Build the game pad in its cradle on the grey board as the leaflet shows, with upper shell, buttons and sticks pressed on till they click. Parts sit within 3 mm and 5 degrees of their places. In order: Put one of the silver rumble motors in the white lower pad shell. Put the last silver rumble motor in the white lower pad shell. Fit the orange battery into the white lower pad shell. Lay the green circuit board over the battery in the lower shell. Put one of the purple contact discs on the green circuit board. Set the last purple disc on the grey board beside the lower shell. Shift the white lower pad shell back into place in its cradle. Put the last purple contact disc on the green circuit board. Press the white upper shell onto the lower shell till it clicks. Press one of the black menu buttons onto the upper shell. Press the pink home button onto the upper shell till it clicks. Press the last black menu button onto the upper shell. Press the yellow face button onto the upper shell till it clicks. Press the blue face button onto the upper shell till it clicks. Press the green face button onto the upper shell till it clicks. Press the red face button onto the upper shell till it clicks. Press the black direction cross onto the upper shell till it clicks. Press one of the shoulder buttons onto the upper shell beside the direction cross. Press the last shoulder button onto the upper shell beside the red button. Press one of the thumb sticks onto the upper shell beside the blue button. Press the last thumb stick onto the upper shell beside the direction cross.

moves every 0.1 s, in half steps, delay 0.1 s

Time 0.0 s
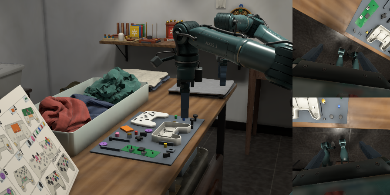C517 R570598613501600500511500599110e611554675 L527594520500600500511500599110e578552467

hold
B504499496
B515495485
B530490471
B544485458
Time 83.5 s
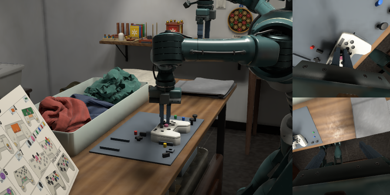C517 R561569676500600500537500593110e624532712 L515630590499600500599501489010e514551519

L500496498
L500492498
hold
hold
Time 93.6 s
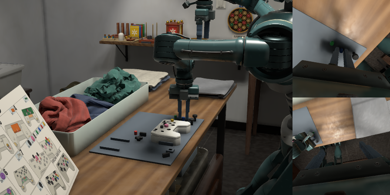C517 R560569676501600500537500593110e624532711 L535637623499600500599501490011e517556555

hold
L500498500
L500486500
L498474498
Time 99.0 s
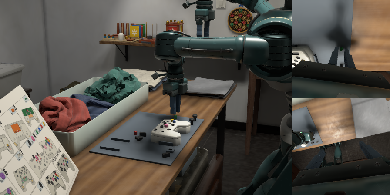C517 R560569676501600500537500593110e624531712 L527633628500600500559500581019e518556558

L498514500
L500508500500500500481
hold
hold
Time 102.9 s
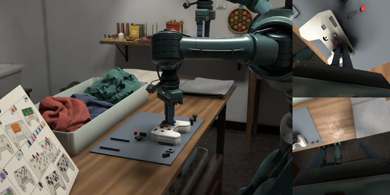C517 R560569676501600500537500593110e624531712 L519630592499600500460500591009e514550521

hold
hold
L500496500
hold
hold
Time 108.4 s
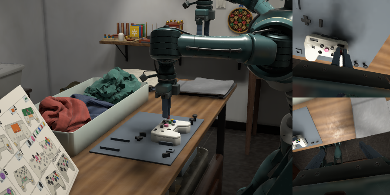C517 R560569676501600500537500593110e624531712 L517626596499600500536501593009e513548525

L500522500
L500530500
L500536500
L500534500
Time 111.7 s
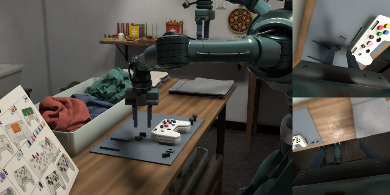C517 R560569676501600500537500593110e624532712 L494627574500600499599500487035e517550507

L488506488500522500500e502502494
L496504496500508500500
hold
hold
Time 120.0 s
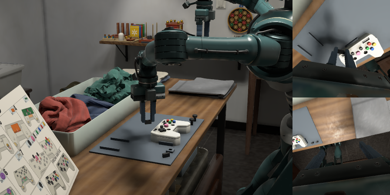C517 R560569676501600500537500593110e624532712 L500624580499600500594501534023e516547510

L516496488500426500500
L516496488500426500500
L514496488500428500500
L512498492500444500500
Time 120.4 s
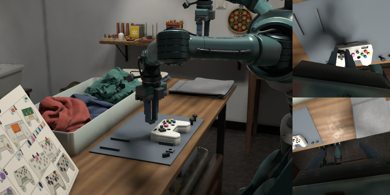C517 R560569676501600500537500593110e624531712 L504622577499600500564501577023e517547507

L508498494500460500500
L504500498500480500500
hold
hold
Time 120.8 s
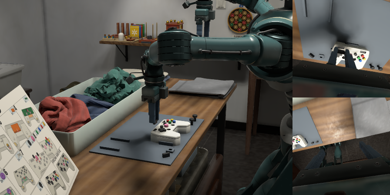C517 R560569676501600500537500593110e624531712 L505622576499600500537501593023e518547505

hold
L500520500500498500500e498504504
L500538500e496510508
L500538500
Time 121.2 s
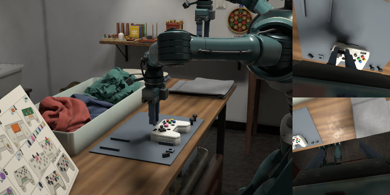C517 R560569676501600500537500593110e624531712 L505625576499600500536501593023e518547506

L500526500
L500530500
L500542498
L502542498
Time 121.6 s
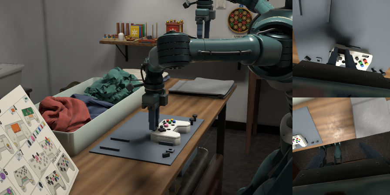C517 R561569676501600500537500593110e624531712 L505630576499600500536501593023e517549507

L500528498
L500512498
L500494498
L500492500
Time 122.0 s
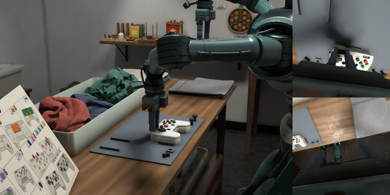C517 R560569676501600500537500593110e624531712 L505630576499600500536501593023e517550507

L500492500
hold
L500496500
hold
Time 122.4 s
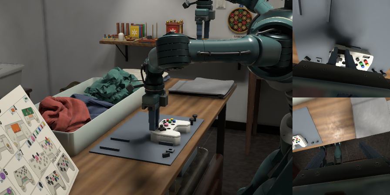C517 R560569676501600500537500593110e624531712 L505629576499600500536501593023e517550507

hold
L500502500
L500504500500500498510
L500504500500500498506
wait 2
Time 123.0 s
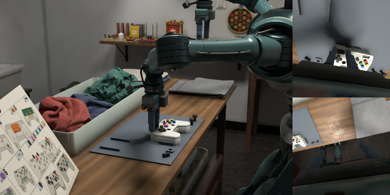C517 R560569676501600500537500593110e624531712 L505629576499600500536501593032e517550507

L500498500
L500488500
L502476496500502500500
L506474476500514500500e512480472
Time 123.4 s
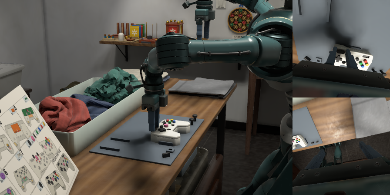C517 R560569676501600500537500593110e624531712 L505629576499600500536501593029e517550507

L512482450500528500504
L517492416500546500500
L525504392500560500500
L529516380500568500500
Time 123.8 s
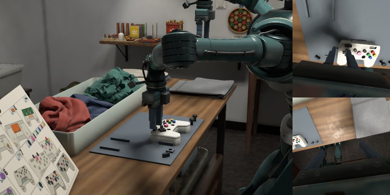C517 R560569676501600500537500593110e624532712 L507625567499600500553501585033e522547497

L527524384500566500500
L519528410498552500500
L513526440498536500500
L506516472498518500500
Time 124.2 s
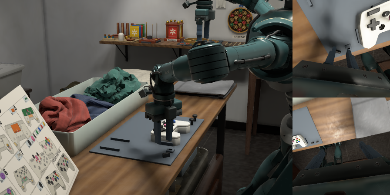C517 R560569676501600500537500593110e624532712 L513629543499600500584501554033e536551476

L504508490
hold
L500500500500500500500
hold
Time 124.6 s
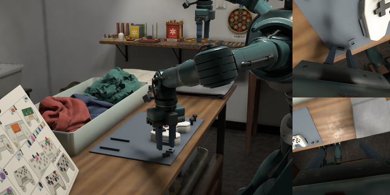C517 R560569676501600500537500593110e624532712 L514631540499600499588501547033e539552474

hold
L498512500
L498522500e492498508
L500526500
L500520502
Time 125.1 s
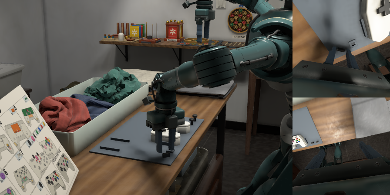C517 R560569676501600500537500593110e624531712 L513634540499600499588501547033e538552474

L500514500
L500506500
L500502500
hold
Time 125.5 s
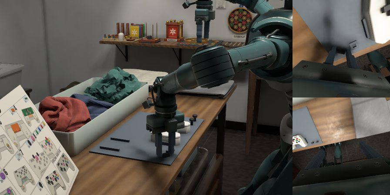C517 R560569676501600500537500593110e624531712 L513637540499600499588501547033e537553475

L500500500500500500467
hold
hold
hold
L500498500
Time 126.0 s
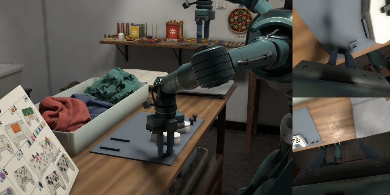C517 R560569676501600500537500593110e624531712 L513637540499600499588501547023e537553475

L500486500
L500474504500498500500
L500466524500492500500
L500462546500484500500
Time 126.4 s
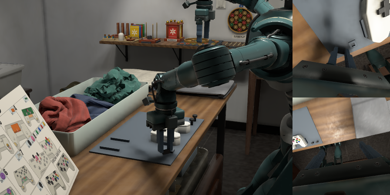C517 R560569676501600500537500593110e624531712 L513633540499600499588501548023e538552475

L499462578500474500500
L501464598500466498500e435474581
L501470610500460498500
L499474610500460500500
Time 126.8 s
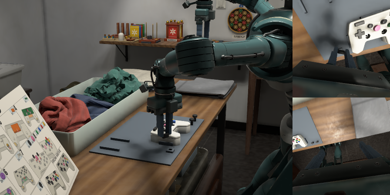C517 R560569676501600500537499593110e624531712 L513625557499600499576501565023e529549485

L499480612500460500500
L501484612502460500500
L501492612502460500500e465494608
L501500606500462502500e475492606
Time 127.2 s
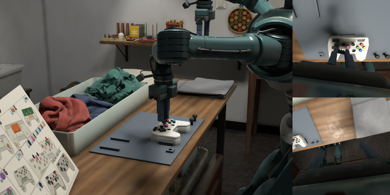C517 R560569676501600500537499593110e624531712 L513621581500600499555501584023e517546507

L499504584500470502500
L501506556502480500500
L498502528502490500500
hold
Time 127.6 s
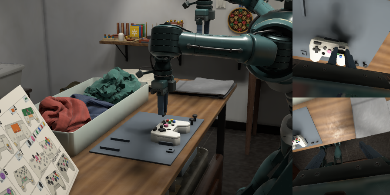C517 R560569676501600500537499593110e624532712 L513622597500600500538501593023e514546524

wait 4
L500500498
hold
L500500498
hold
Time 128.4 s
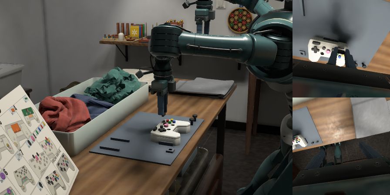C517 R560569676501600500537500593110e624532712 L513622597499600500537501593023e514546525

hold
L500520500
L500538500
L500538500500502500500
L498526500
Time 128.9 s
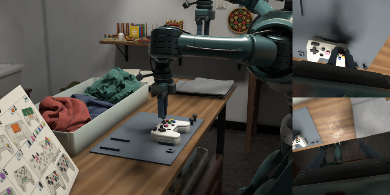C517 R560569676501600500537500593110e624532712 L513626596499600499537501593023e513548526

L500530500
L500538500
L500538498
L500532498
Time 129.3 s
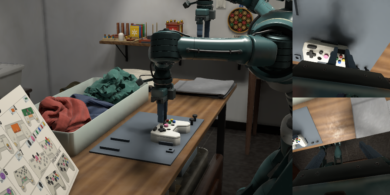C517 R561569676500600500537500593110e624532712 L513629597499600500538501592023e513550526

L500514498
L500496498
L500494498
L500494498
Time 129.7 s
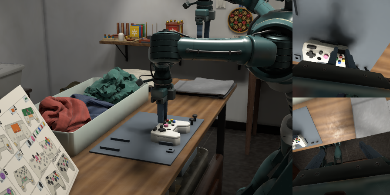C517 R560569676501600500537500593110e624532712 L513630597499600500538501592023e513551526

hold
L500496500
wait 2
L500500500
L500502500500500500510
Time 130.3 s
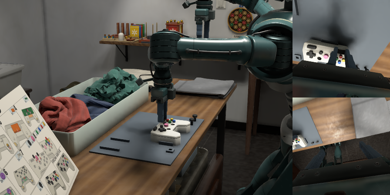C517 R560569676501600500537500593110e624532712 L513629597499600500538500592023e513550526

L500502500500500500506
hold
hold
L500498500
L500490500e500490502
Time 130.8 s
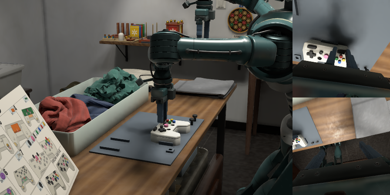C517 R560569676501600500537500593110e624532712 L513629597499600500538500592029e513551526

L504480500500502500500e500480500
L520478508500514500500e500484506
L540484518500530500500e500490520
L564492531498550500500
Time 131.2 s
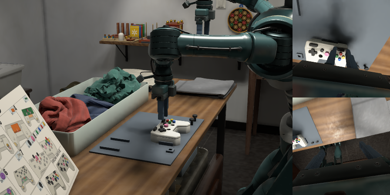C517 R560569676501600500537500593110e624531712 L515626597499600500541500591029e513548526

L582498541498564500500
L594508545500572500500
L592516543500572498500
L572520533500556498500
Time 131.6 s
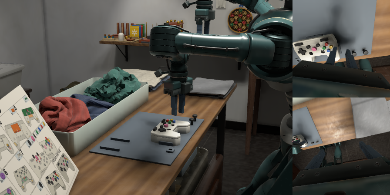C517 R560569676501600500537500593110e624531712 L530625605499600500575501566029e513548536

L548520524500536500500e504508540
L522514512502518500500e504500524
L508506504e502498510
Le500498500
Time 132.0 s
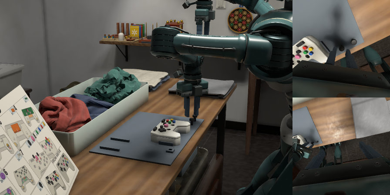C517 R560569676501600500537499593110e624532712 L542629611499600500591501540029e514550546

hold
hold
hold
hold
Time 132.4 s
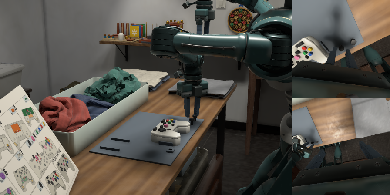C517 R560569676501600500537500593110e624531712 L542629610499600500591501540029e514549546

L498498502
hold
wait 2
L502510500
L502518500
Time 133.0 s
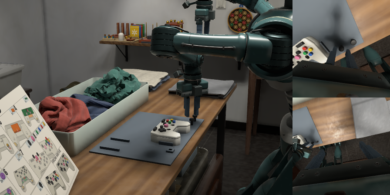C517 R560569676501600500537500593110e624531712 L541629611499600500591501541029e514549546

L502520500
L500516500
L500512500
L500508500
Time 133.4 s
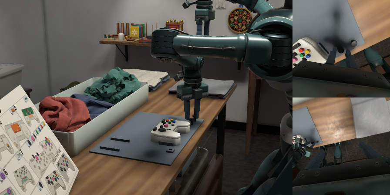C517 R560569676501600500537500593110e624531712 L542633611499600500591501541029e514552546

hold
hold
L500500500500500500471
hold
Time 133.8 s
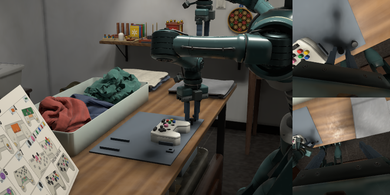C517 R560569676501600500537500593110e624531712 L542634611499600500591501541029e514552546

hold
hold
L500496498
L500480498
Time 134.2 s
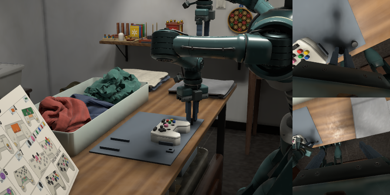C517 R560569676501600500537500593110e624531712 L542634611499600500591501541017e514552546

L498462498
L486452486
L472452468
L454460446
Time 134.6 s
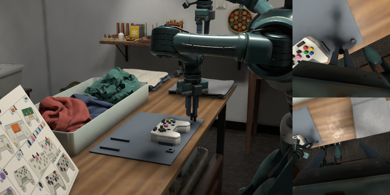C517 R560569676501600500537500593110e624531712 L541627610499600501591501541017e514549544

L441468433
L435480427498500500500
L437492427e507492412
L451502442e509494438
